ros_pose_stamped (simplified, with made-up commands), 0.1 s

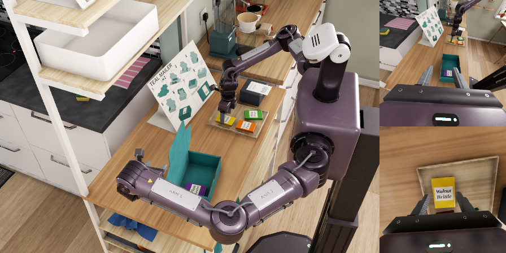R 447 -411 42, 7 -1 -100, -22 -97 0, 69. L 564 212 347, -2 -85 -53, -100 1 2, 50. Base. Camera 176 1000 1374, 22 -68 -70, -96 -27 -5
right_pose: {position: {x: 0.4467, y: -0.4113, z: 0.0417}, orientation: {x: 0.993, y: -0.112, z: 0.033, w: 0.002}}
right_gripper: {position: 0.0690}
left_pose: {position: {x: 0.5642, y: 0.2120, z: 0.3473}, orientation: {x: 0.617, y: -0.620, z: 0.335, w: 0.350}}
left_gripper: {position: 0.0501}
base: {forward: 0.0000, left: 0.0000, turn_left: 0.000}

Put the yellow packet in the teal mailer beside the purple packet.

right_pose: {position: {x: 0.4465, y: -0.4118, z: 0.0203}, orientation: {x: 0.993, y: -0.112, z: 0.035, w: 0.002}}
left_pose: {position: {x: 0.5647, y: 0.2116, z: 0.3471}, orientation: {x: 0.617, y: -0.619, z: 0.335, w: 0.351}}
